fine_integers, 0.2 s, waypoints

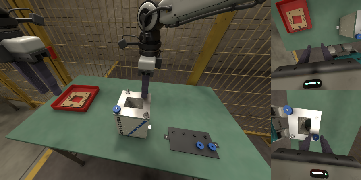R 456 -36 204, 0 0 -100, 98 -18 0, 40. L 388 306 262, 0 0 -100, -14 -99 0, 46. Base. Head 1 41. Camera 154 2 472, 76 1 -65, 2 -100 0
45632,-3569,20388,-24086,-20123,-25,3990,38814,30646,26199,31326,-2271,-42,4576,0,0,0,189,7134

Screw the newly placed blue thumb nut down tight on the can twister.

45702,-3516,20427,-16834,-26475,-15,3989,38829,30651,26205,31360,-2238,-33,4576,-5,1,2,222,7130
